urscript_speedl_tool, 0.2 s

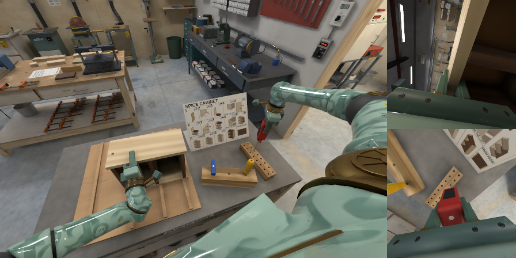R 365 531 537, 1 100 1, 24 -1 97, 42. L -251 512 355, -35 1 94, 0 100 -1, 16. Base. Head -30 45. Camera 1628, 0 71 71, 100 0 0

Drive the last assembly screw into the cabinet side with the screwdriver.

speedl(in_tool([0.000, 0.001, -0.040, 0.00, 0.00, 0.00]), a=5) # right
rq_move(252) # right
speedl(in_tool([0.000, 0.000, 0.000, 0.00, 0.00, 0.00]), a=5) # left
rq_move(254) # left
set_base([0.000, 0.000, 0.00])
set_head([0.00, 0.00])
